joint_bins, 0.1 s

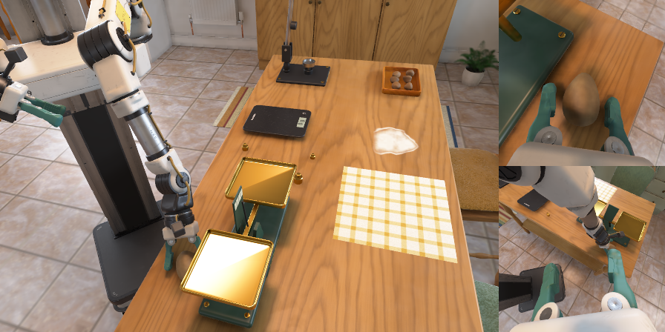R joints 33 10 32 141 75 44 21, 369 -45 358, 23 73 -64, 96 -6 27, 72. L joints -21 89 -19 71 -34 -24 -146, 598 86 28, 60 -21 -78, -46 -88 -12, 72. Torso joints 802. Camera 1091 38 719, -68 32 -66, 47 88 -6

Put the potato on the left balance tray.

128 128 128 128 128 128 128 255 126 129 126 129 133 126 126 113 128
